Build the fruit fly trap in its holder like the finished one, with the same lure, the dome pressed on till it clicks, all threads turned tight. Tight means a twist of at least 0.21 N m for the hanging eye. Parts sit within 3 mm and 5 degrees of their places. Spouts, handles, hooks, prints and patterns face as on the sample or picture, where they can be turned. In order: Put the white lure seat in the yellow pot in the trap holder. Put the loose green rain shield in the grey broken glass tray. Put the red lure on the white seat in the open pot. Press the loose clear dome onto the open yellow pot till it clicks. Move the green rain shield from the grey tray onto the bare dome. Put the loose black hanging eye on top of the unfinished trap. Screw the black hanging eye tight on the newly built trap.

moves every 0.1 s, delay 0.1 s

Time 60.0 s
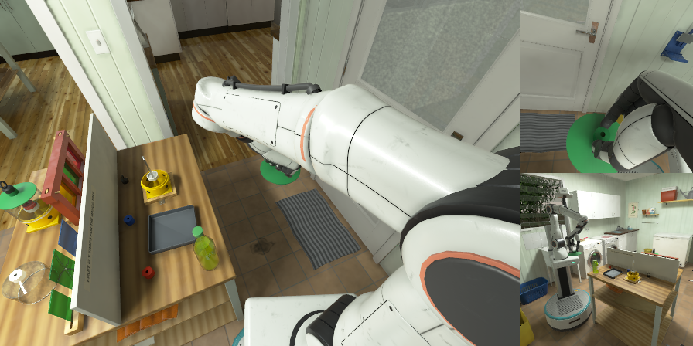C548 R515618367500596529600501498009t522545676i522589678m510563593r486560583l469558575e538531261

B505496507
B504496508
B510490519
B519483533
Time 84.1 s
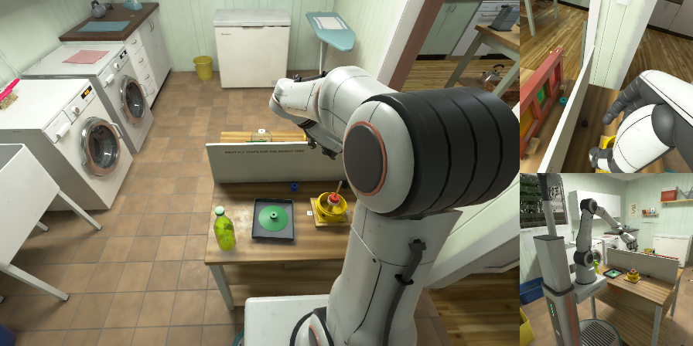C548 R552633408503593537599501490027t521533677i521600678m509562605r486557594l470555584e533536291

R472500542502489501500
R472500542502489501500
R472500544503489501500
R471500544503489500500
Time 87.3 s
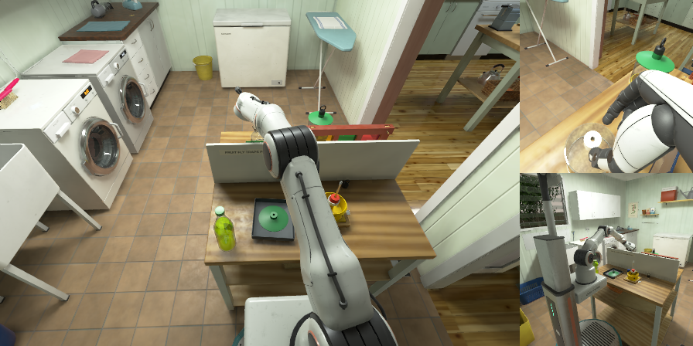C548 R504670479480589540590500544027t521533677i521600678m509562605r486557594l470555584e517584339

R498509504
R498514506
R498514506
R498512504
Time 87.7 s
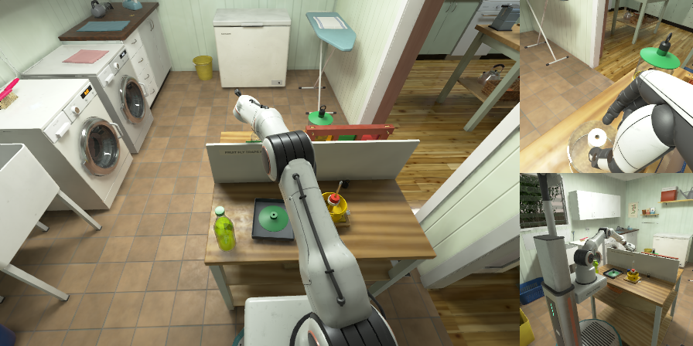C548 R503675481480590540590500544027t521533677i521600678m509562605r486557594l470555584e516588341

R498508503
hold
hold
R501498499
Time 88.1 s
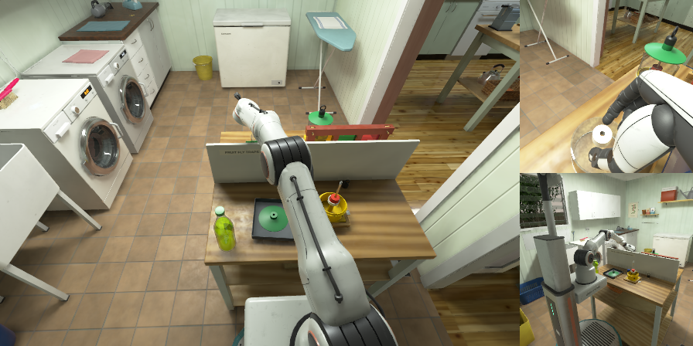C548 R502678482480590540590500544027t521533677i521600678m509562605r486557594l470555584e516593343

Rt500504500i500496500
Rt500507500i500494500
Ri500494500
Rt500505500i500494500
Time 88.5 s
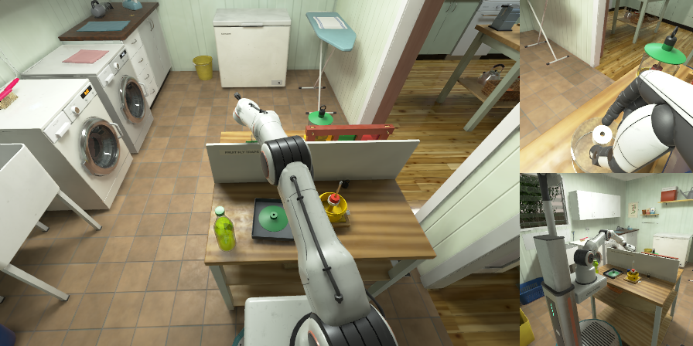C548 R502678482480589540590500544019t521538677i522596678m509562605r486557594l470555584e516593343

Rt500505500i500494500
Rt500505500i500494500
Rt500501499i500497499
Rt501505498i501494498m500500498r500500498l500500499
Rt501506498i501493498m500499495r500500496l500500496
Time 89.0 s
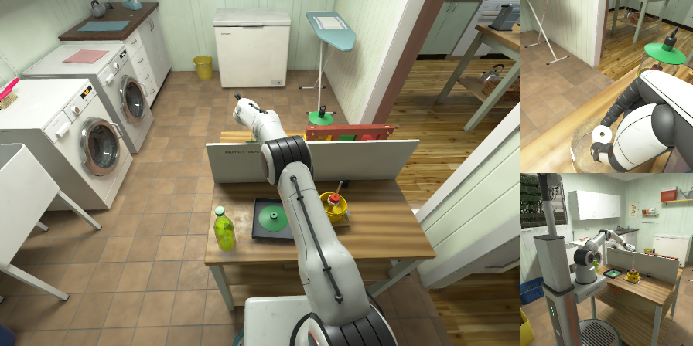C548 R502678482480589540590500544014t521540677i522591678m509562605r486557594l470555584e516593343

Rt501507499r500500496l501500496
Rt500507499m500500495r500500496l501501496
Rt500506499m500500495r500500496l501501496
Rr500501496
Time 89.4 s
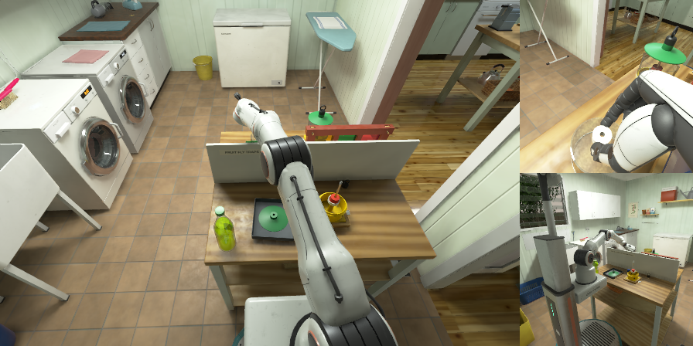C548 R502678482480589540590500544013t521541677i522590678m509561600r486557589l470556580e516593343

R501497499m500500496r500501496l500501497
R501491499
R501482499m500501497r499501498l500501498
R501470499
